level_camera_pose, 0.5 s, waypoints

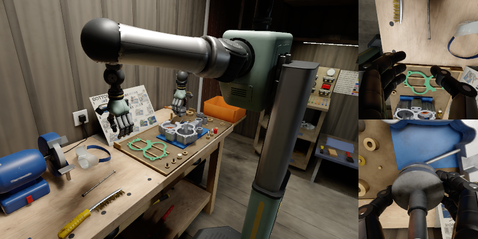R 29 498 1307, 0 100 1, -59 1 -81, 76, tips 0 -48 145, 23 37 146, 0 45 146, -23 39 147. L -237 400 762, 1 100 0, -79 1 61, 42, tips 0 31 144, 23 -30 146, 0 -29 146, -23 -29 146. Base. Camera 632, 2 40 92, 100 -4 0
R507625577500600501441501419076t500500500i500500500m500500500r500500500 L441600441501600500421501561042t500500500i500500500m500500500r500500500 B500500500

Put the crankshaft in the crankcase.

R497620552500600500402500482061t500538492i500482497m500480498r500480496 L441600440501600500421501561042t500501500
